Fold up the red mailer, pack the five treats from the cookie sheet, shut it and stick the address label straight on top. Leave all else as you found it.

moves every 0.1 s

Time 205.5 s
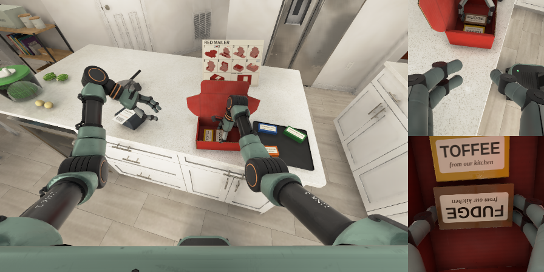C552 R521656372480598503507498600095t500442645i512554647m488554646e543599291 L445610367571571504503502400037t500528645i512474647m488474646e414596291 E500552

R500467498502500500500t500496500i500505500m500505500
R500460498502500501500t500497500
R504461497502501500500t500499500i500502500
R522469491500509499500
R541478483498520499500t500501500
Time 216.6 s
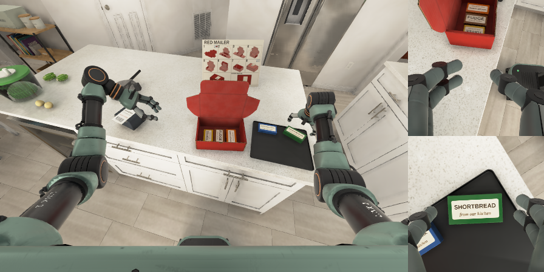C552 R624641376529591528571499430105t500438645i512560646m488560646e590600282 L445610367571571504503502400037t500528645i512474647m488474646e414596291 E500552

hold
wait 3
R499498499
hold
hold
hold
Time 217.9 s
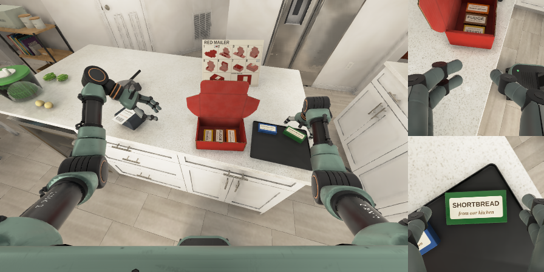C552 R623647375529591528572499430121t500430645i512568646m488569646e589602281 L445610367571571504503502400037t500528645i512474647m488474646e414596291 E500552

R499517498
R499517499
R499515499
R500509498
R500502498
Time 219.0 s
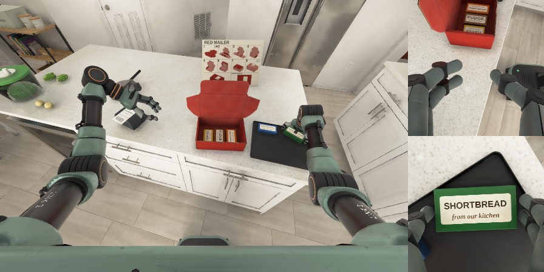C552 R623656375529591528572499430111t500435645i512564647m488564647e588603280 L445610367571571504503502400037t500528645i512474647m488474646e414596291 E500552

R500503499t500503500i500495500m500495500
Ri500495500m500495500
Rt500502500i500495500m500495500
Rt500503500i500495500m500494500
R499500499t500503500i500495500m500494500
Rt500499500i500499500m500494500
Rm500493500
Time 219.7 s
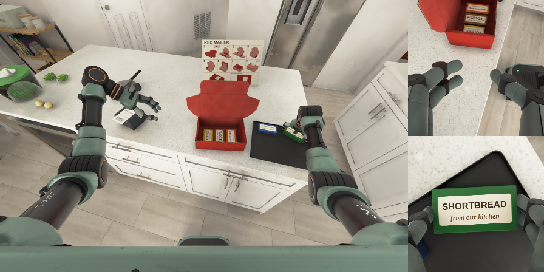C552 R623657375529591528572499430103t500438645i512558646m488558646e587603281 L445610367571571504503502400037t500528645i512474647m488474646e414596291 E500552

Rt500502501i500498501m500498501
Rt500509501i500493501m500494501
Rt500516502i500488501m500490502
Rt500519502i500486501m500486502
R500499498i500486501
R500494499t500517501i500485501m500484501
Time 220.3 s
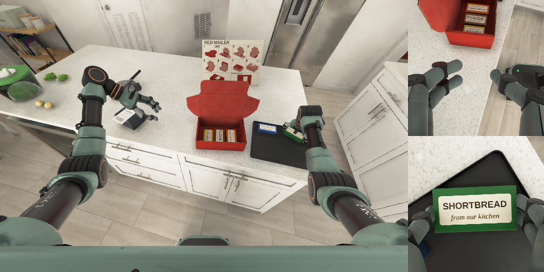C552 R623657375529592528572499430099t500440646i512557647m488556647e587603281 L445610367571571504503502400037t500528645i512474647m488474646e414596291 E500552

R500487499m500485501
R501475499
R497467497500498500500
R479465492494484501500
R459466487489468502500
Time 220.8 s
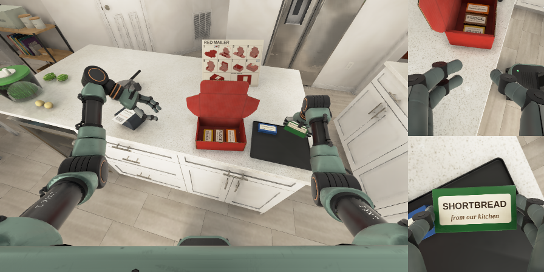C552 R619644374526593528578497438099t500440646i512556647m488556647e589603280 L445610367570571504503502400037t500528645i512474647m488474646e413596291 E500552

R446474489488460502500
R439482492488458503500
R436487495490458504500
R434490497493457504500
R434492497495457505500
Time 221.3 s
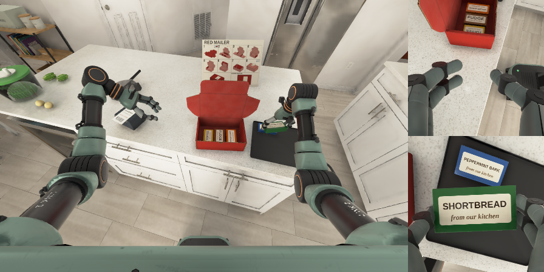C552 R583635370499598520598497519099t500440646i512556647m488556647e579605283 L445610367571571504503502400037t500528645i512474647m488474646e414596291 E500552

R436493498496458506500
R436495499499458507500
R436497499501458507500
R437497499503458508500
R435497500505457509500
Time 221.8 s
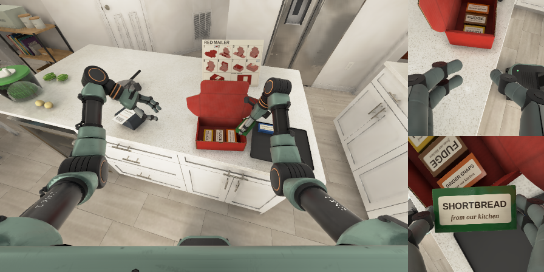C552 R547633370475596510554506584099t500440646i512556647m488556647e562604288 L445610367571571504503502400037t500528645i512474647m488474646e414596291 E500552

R436500501507459510500
R437501502508462510500
R436504504506473507500
R443506506503487504500
R464504503502494502500
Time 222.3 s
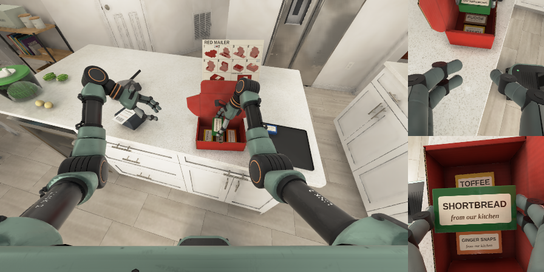C552 R514636372460592502507501600099t500440646i512556647m488556647e546598293 L445610367571571504503502400037t500528645i512474647m488474646e414596290 E500552

R488500500
hold
hold
hold
hold
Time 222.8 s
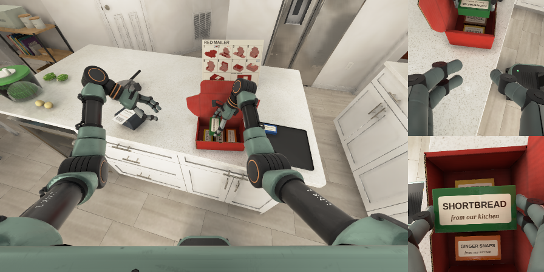C552 R513636373460591502507500600099t500440646i512556647m488556647e544597293 L445610367571571504503502400037t500528645i512474647m488474646e414596290 E500552

R502499499
hold
hold
hold
R501511498
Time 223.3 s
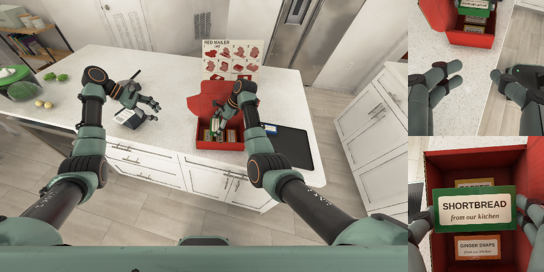C552 R514636373460591503507500600099t500440646i512556647m488556647e545597293 L445610367571571504503502400037t500528645i512474647m488474646e414596290 E500552

R501523498
R501528498
R500526499
R501521498
R501514498
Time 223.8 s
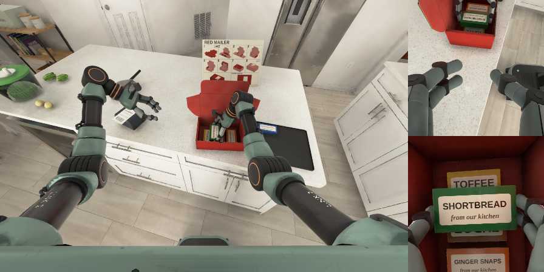C552 R514650372460592502507501600099t500440646i512556647m488556647e545599291 L445610367571571504503502400037t500528645i512474647m488474646e414596290 E500552

R501507498
hold
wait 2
Rt500513501i500489501m500489501
Rt500504500i500496500m500496500
Rt500499500i500501500m500501500
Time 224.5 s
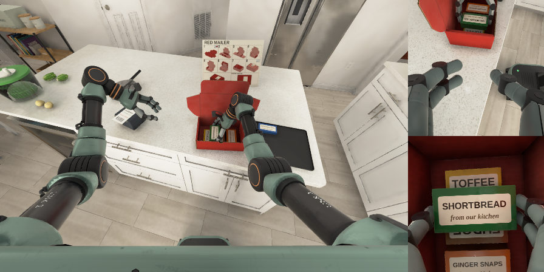C552 R514651373460592503507500600100t500439645i512557647m488557646e545600291 L445610367571571504503502400037t500528645i512474647m488474646e414596291 E500552

Rt500498500i500502500m500502500
Rt500497500i500503500m500503500
Rt500497500i500504500m500504500
Rt500497500i500505500m500505500
Rt500499500
hold
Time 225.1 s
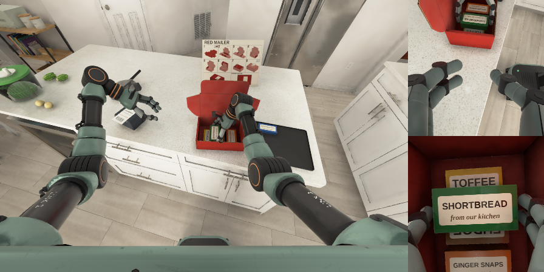C552 R514652372460592502507500600111t500435645i512563647m488563647e545600291 L445610367571571504503502400037t500528645i512474647m488474646e414596291 E500552

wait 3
R500497499
R500488499
R501478499
R501474499
R504474496500501500500
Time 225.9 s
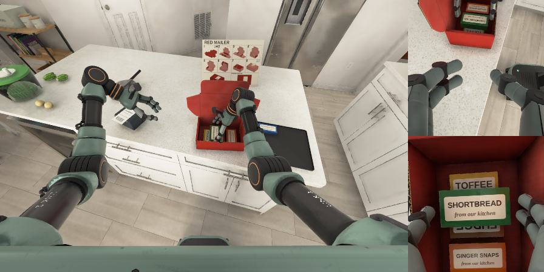C552 R514644373460592503507500600111t500435645i512563647m488563647e545599292 L445610367571571504503502400037t500528645i512474647m488474646e414596291 E500552

R522477487499507499500
R543483478497514497500
R558489481496526494500
R564493491496536493500
R567497499496541493500
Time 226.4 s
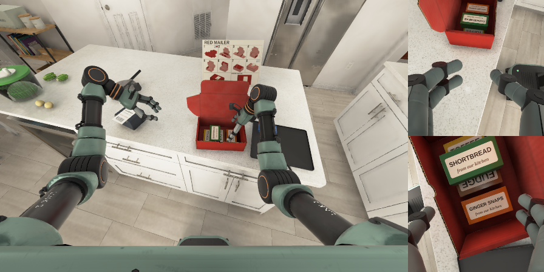C552 R537636366470595512543502590111t500435645i512563647m488563647e555608284 L445610367571571504503502400037t500528645i512474647m488474646e414596291 E500552

R566499504498543494500
R564501509500543496500
R565502512502544497500
R563503516504543498500
R560505520507543499500
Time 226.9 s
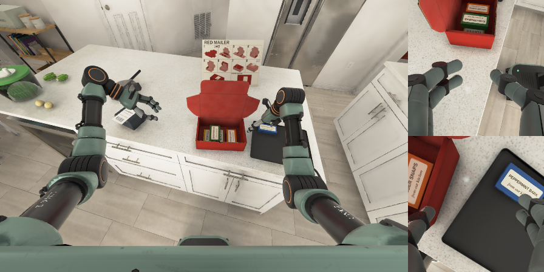C552 R573637372493596528595498531111t500435645i512563647m488563647e573609281 L445610367571571504503502400037t500528645i512474647m488474646e414596291 E500552

R549508531509543501500
R535510539510540502500
R518507528507525501500
R505502511503510500500
R499499500
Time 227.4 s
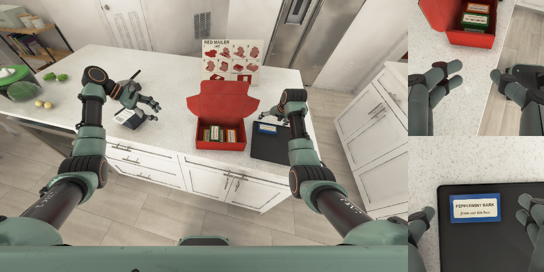C552 R590641386510592538597500475111t500435645i512564647m488563647e576603285 L445610367571571504503502400037t500528645i512474647m488474646e414596290 E500552

hold
hold
hold
R498500500
hold
